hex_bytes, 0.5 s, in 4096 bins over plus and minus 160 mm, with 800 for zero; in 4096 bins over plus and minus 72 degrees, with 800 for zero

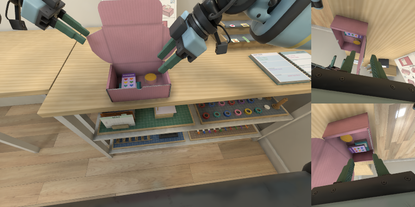R 21 214 314, -60 79 9, 4 14 -99, 48. L -234 180 406, 68 73 5, -10 2 100, 40. Base. Camera 1161, 0 80 60, 100 0 0

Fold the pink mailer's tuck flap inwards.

8D67937277736E7BE09D3800800800800800800B18800800800
